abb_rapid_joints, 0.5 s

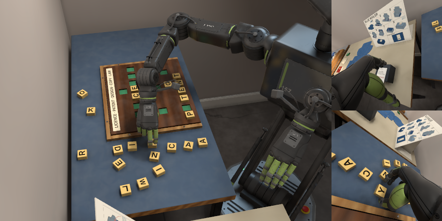R joints 62 81 -72 103 101 -48 -30, 445 -362 50, 0 0 -100, 73 69 0, 43, tips 15 18 124, 23 76 125, 6 76 125, -10 40 66, -21 39 60. L joints 105 36 -84 129 71 -95 92, 402 79 222, 1 0 -100, -100 0 -1, 96, tips 15 12 123, 21 -106 124, 4 -106 125, -13 -107 122, -28 -104 102. Torso joints 362. Base. Camera 1033 221 1016, -53 -47 -71, -67 75 0
T_ROB_R: MoveAbsJ [62.0,81.2,-72.2,102.9,100.9,-47.8,-29.6], vmax, fine, tool0;
T_ROB_R: g_MoveTo 42.7;
T_ROB_R: Set_thumb [15.1,17.8,124.3];
T_ROB_R: Set_index [23.4,75.6,125.0];
T_ROB_R: Set_middle [6.0,75.6,125.1];
T_ROB_R: Set_ring [-9.9,40.1,65.9];
T_ROB_R: Set_little [-21.5,38.8,59.7];
T_ROB_L: MoveAbsJ [105.1,35.7,-84.1,129.2,71.3,-95.5,91.7], vmax, fine, tool0;
T_ROB_L: g_MoveTo 96.0;
T_ROB_L: Set_thumb [15.1,12.0,123.1];
T_ROB_L: Set_index [21.1,-105.7,124.2];
T_ROB_L: Set_middle [4.0,-106.2,125.3];
T_ROB_L: Set_ring [-12.5,-106.9,121.6];
T_ROB_L: Set_little [-28.1,-104.4,102.2];
Set_torso [362.0];
Set_base [0.0,0.0,0.0];

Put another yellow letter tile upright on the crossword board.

T_ROB_R: MoveAbsJ [59.6,79.1,-73.3,100.4,100.4,-44.8,-31.4], vmax, fine, tool0;
T_ROB_R: g_MoveTo 37.1;
T_ROB_R: Set_thumb [15.1,23.0,123.9];
T_ROB_R: Set_index [23.4,73.1,125.0];
T_ROB_R: Set_middle [6.0,72.6,125.1];
T_ROB_R: Set_ring [-9.9,40.0,65.9];
T_ROB_R: Set_little [-21.2,38.8,59.7];
